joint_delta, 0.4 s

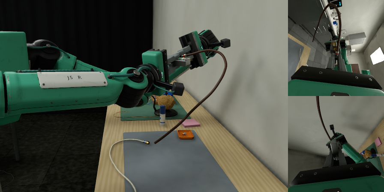R joints 92 -7 -96 66 41 26 144, 588 368 347, -6 98 18, 0 18 -98, 16. L joints 46 51 -2 82 130 -98 18, 579 407 354, 7 -98 -16, -34 -18 92, 10. Torso joints 571. Camera 991 -254 441, -62 74 -26, 77 64 0

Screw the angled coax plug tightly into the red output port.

R499500501501500498498484 L500500499501499500499510
